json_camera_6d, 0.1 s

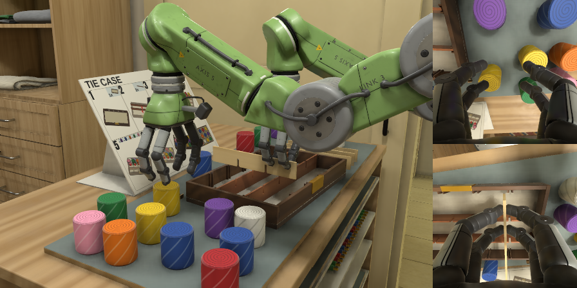R 132 34 860, 0 96 28, -59 23 -77, 0, tips 18 -6 145, 18 7 146, -18 7 146, -18 -7 146. L -84 49 785, 1 96 27, -60 22 -77, 52, tips 18 34 147, 18 -34 147, -18 -34 147, -18 34 147. Base. Camera 386, 0 -96 -27
{"right": {"position": [0.132, 0.034, 0.860], "rotation": [0.806, 0.162, -0.569, -0.592, 0.226, -0.774], "gripper": 0.000, "thumb": [0.018, -0.006, 0.145], "index": [0.018, 0.007, 0.146], "middle": [-0.018, 0.007, 0.146], "ring": [-0.018, -0.007, 0.146]}, "left": {"position": [-0.084, 0.049, 0.785], "rotation": [0.803, 0.159, -0.574, -0.595, 0.224, -0.772], "gripper": 0.052, "thumb": [0.018, 0.034, 0.147], "index": [0.018, -0.034, 0.147], "middle": [-0.018, -0.034, 0.147], "ring": [-0.018, 0.034, 0.147]}, "base": [0.000, 0.000, 0.000]}

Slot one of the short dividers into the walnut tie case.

{"right": {"position": [0.126, 0.051, 0.853], "rotation": [0.806, 0.162, -0.569, -0.592, 0.215, -0.777], "gripper": 0.000, "thumb": [0.018, 0.020, 0.129], "index": [0.018, -0.029, 0.119], "middle": [-0.018, -0.031, 0.117], "ring": [-0.018, 0.031, 0.118]}, "left": {"position": [-0.084, 0.049, 0.785], "rotation": [0.803, 0.159, -0.574, -0.596, 0.224, -0.771], "gripper": 0.052, "thumb": [0.018, 0.033, 0.147], "index": [0.018, -0.034, 0.147], "middle": [-0.018, -0.034, 0.147], "ring": [-0.018, 0.034, 0.147]}, "base": [0.000, 0.000, 0.000]}
